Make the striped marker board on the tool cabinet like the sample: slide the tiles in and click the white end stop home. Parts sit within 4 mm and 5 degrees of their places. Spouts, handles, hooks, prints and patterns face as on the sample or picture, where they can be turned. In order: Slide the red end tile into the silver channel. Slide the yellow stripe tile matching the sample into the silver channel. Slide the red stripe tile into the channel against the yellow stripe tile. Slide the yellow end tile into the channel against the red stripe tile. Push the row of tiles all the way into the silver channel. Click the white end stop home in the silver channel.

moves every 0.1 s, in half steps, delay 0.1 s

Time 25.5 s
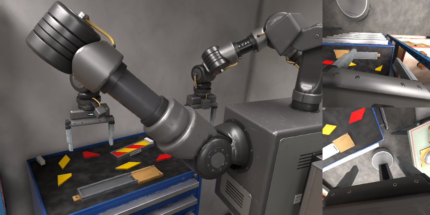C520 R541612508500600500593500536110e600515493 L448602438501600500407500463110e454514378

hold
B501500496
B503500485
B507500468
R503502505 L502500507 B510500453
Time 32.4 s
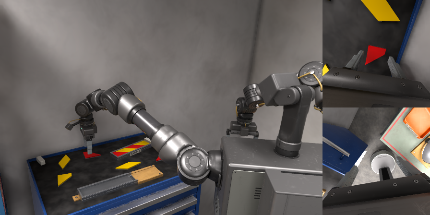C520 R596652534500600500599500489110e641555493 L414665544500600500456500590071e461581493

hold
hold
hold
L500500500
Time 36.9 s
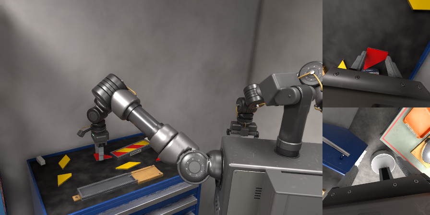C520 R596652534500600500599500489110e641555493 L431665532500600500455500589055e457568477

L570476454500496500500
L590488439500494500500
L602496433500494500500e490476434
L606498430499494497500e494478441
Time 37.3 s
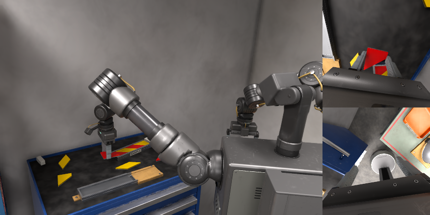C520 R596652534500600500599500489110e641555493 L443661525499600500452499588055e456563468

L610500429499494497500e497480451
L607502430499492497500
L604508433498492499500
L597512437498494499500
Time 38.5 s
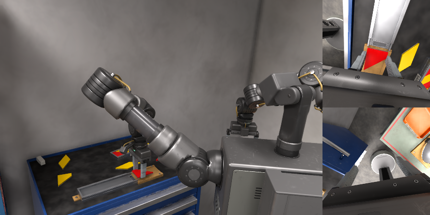C520 R596652534500600500599500489110e641555493 L480667500500600500445500584055e454560458

hold
L500502500
L499504502
L499506502
L499506502
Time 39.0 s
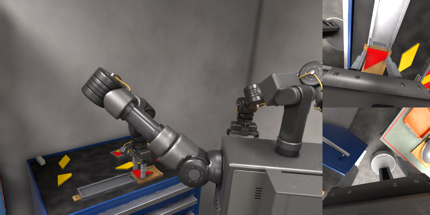C520 R596652534500600500599500489110e641555493 L480668500500600500445500584055e454560458

L500508500
L498508499
L498508499
L500506500500498500500
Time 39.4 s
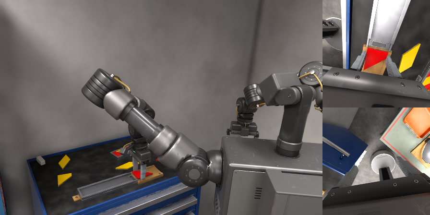C520 R596652534500600500599500489110e641555493 L480669500500600500445500584055e453561459

L499504502500496500500
L499502502500494500500
L496500499
L492500497500496500500
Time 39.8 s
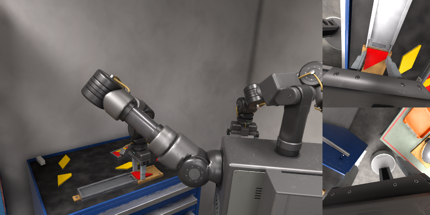C520 R596652534500600500599500489110e641555493 L480670501500600500443500582055e453562459

L491500495500500500500
L490500492
L492500493502504501500
L495500496500504500500
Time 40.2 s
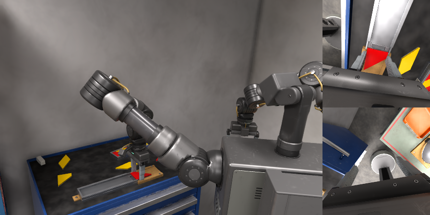C520 R596652534500600500599500489110e641555493 L478670500500600500443500582055e452563457

L497500497
hold
L500500500
hold
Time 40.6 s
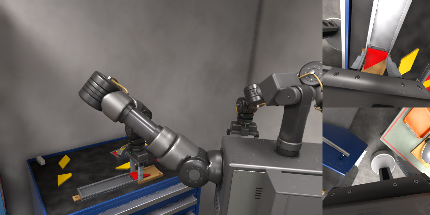C520 R596652534500600500599500489110e641555493 L477670499500600500444500583055e452563456

hold
L500500500500500500510
L500500500500500500508
hold
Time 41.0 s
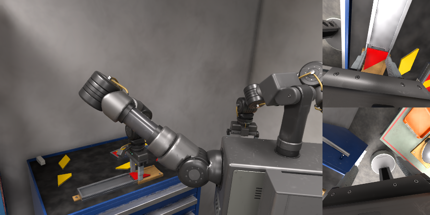C520 R596652534500600500599500489110e641555493 L477670499500600500444500583058e452563457

hold
L500496500
L500490500
L500480500
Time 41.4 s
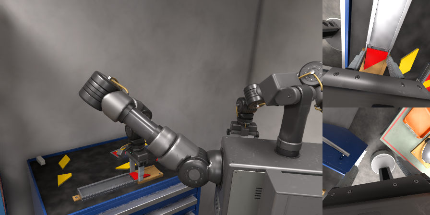C520 R596652534500600500599500489110e641555493 L477670499500600500444500583063e452563457

L496472501
L479468506500494500491
L451468515500486500500
L418476525500476500500e501496479
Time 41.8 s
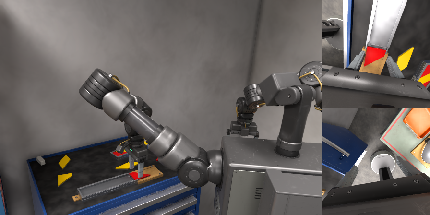C520 R596652534500600500599500489110e641555493 L476665500500600500443500582063e453560453

L389488535500468500500
L370496541499464502500
L366500542499462502500
L364502541499462502500
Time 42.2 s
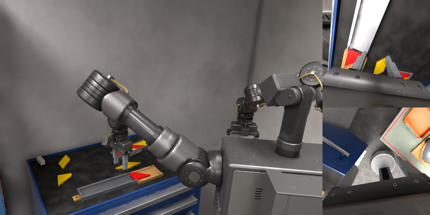C520 R596652534500600500599500489110e641555493 L456662506501600500428501570054e452561451

L362500543501460503500
L362500543501460503500
L363500543501460503500
L363504543499462502500
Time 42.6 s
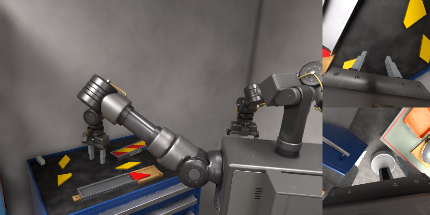C520 R596652534500600500599500489110e641555493 L430662514501600500412501548054e450567459

L363508545499462502500
L370514543501462503500e515572613
L386520540502466501500e512590597
L412518530502476501500e506590571
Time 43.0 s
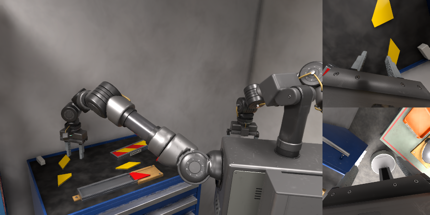C520 R596652534500600500599500489110e641555493 L400663524501600500402501521054e452582483

L444516517501486503500e498572539
L474512508501492503500e496538513
Le499514504
hold
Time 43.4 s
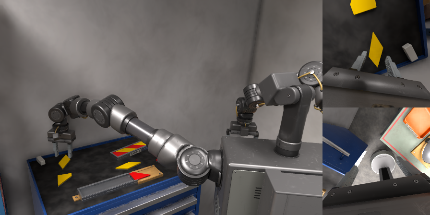C520 R596652534500600500599500489110e641555493 L390666527500600500401500511054e452592488

hold
hold
hold
L503508499
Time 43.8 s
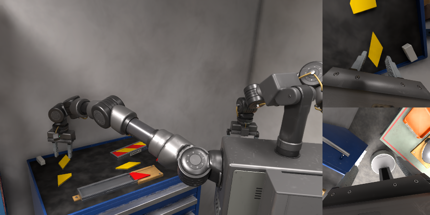C520 R596652534500600500599500489110e641555493 L390666527500600500401500511054e452592488

L505516497
L507524498
L504526499
L503522499
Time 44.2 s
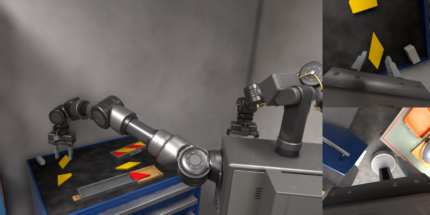C520 R596652534500600500599500489110e641555493 L391669527500600500401500511054e452593488

L501516498
L502508501
hold
hold
